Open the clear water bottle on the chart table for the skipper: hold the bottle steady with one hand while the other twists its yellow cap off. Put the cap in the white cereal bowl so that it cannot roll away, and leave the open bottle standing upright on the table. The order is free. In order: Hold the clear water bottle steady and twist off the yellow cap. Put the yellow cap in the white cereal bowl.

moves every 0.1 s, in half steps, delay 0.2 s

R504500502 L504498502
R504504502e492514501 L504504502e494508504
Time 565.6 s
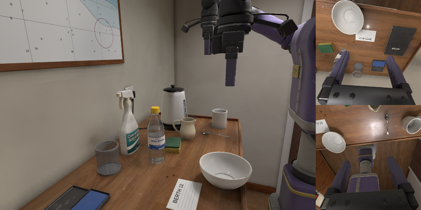C514 R550497438500600500538500592068e601460461 L539514351500600500462500408068e570477306

R504516502e486536505 L504514502e488532503
R504530502e483558507 L502528502e486552503
R504542502e483568507 L502542500e488562503
R504552502e485572507 L504552500e488566503
R504550500e484568505 L504550502e490562503
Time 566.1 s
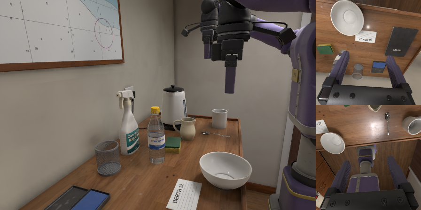C514 R550506438500600500538500592068e598471463 L539522351500600500462500408068e569487306

R504542500e486560503 L504540502e490552505
R504534502e490550501 L504532502e490546505
R504536502e490550499 L504536502e490546505
R504542502e488556501 L504542502e490552505
R504540500e488554501 L504538502e490550505
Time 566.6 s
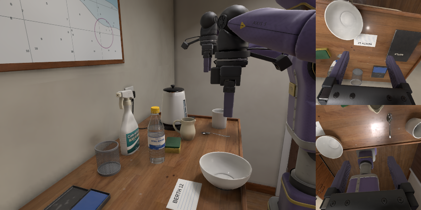C514 R550517438500600500538500592068e596486465 L539534351500600500462500408068e567502306

R504532500e490546499 L504530500e491544507
R506528500e490546497 L504528500e489546507
R506520502e488544495 L504520502e487544509
Re490526495 Le489528509
hold
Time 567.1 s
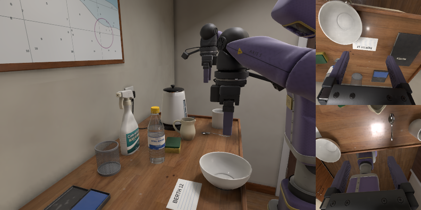C514 R550525438500600500538500592068e594500465 L539541351500600500462500408068e566515306

L504500500
hold
hold
R498506498500496506500 L502500502500520500480
R489514493499492512500 L502498502500544500500
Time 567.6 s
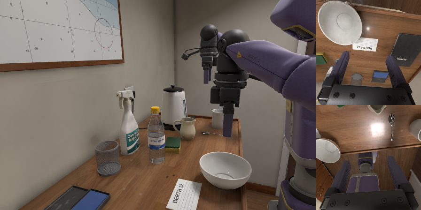C514 R550525438500600500538500592068e593500465 L539541351500600500460500408068e565516307

R481522489500488520500e505506508 L504498502500562500500
R475528486500484526500e505504508 L504498502500572500500
R471532484500482530500e503516510 L504498500500578502500
R469534482499482532500 L504500500500580502500
R467534483499480532500 L502500502500580500500
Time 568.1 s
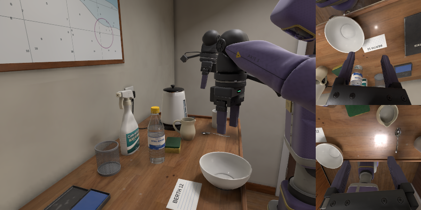C514 R543532434481598499526506596068e595503468 L539541351500600500417500444048e565516307

R467534483499480532500e498518504 L502498502500580500500e498490502
R469534482499480532500e497544508 L504498502500580500500
R469532482499482532500e497550508 L504498502500580500500
R469532482499482532500e500542506 L504500502500580500500e493502507
R469532482501480532500 L504500502500580502500
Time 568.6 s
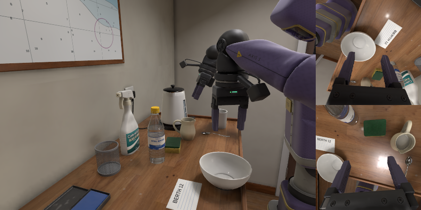C514 R533541429453588492505511599068e595512471 L539541351501600500401500517048e565515307

R469532482501480532500 L504498500500580502500
R471532482499482532500 L502498500500580500500
R470532480499482532500 L502498502500580500500
R468532480501480532500 L504500502500580500500
R470532480501480532500 L504500502500580500500
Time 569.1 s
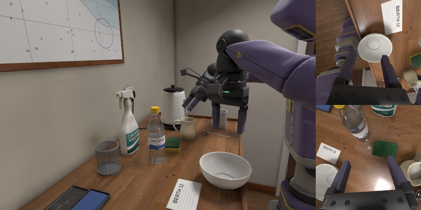C514 R523551423430569480482509598068e596523472 L539541351500600500447500585048e565516307

R471532482501480532500 L504498502500580502500
R472530482498482530500 L504498500500580502500e500498502
R477526484498484528500 L502498500500576500500
R483520489500488522500 L502498502500566500500
R490514495501492514500 L504500502500552500500
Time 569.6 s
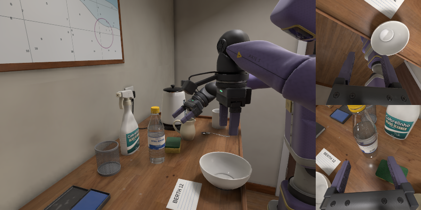C514 R515559418419549468465503593068e596534470 L539541351500600500512500599048e565516307

L504498502500528500500
R502500500
hold
hold
hold
hold
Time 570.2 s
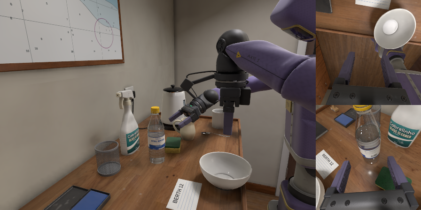C514 R513561417417544465461500592068e596537469 L539541351500600500535500594048e565516307

R506498502 L506498502
hold
R506498502
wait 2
R490502497
R475508490498500502500
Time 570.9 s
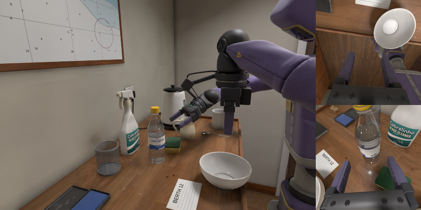C514 R514561417417544465461500592068e597537469 L539541351500600500535500594048e565516307

R461514483
R450518480
R448518478
R454518480
R463516483
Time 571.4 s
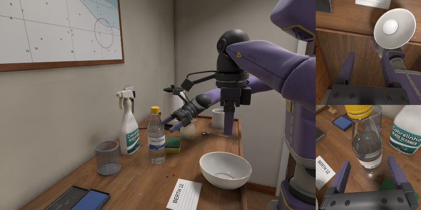C514 R500565412417543465461500592068e588537460 L539541351500600500535500594048e565516307

R469512486
R477508490
R483506491 L504498502
hold
R504498500
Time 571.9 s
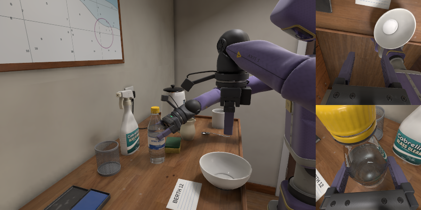C514 R492569409417543465461500592068e582535449 L539541351500600500535500594048e565516307

hold
R508498499500500500497
hold
hold
R508498499500500500497
R506498502500500500497
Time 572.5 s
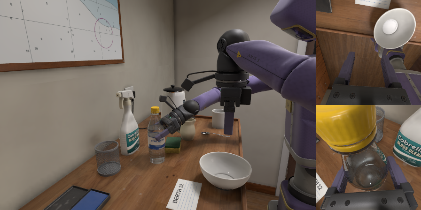C514 R491569409417543465461500592065e581535448 L539541351500600500535500594048e565516307

R506498502500500500497
R508498501500500500497
hold
R508498499500500500497
R506498500500500500497
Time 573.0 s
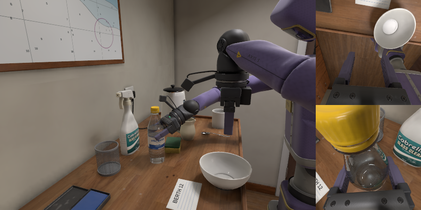C514 R491569409417544465461501592061e581534448 L539541351500600500535500594048e565516307

R506498500500500502497
R508498501500500502497
R508498501500500500497
R508498499500502500497
R508498499500500500497
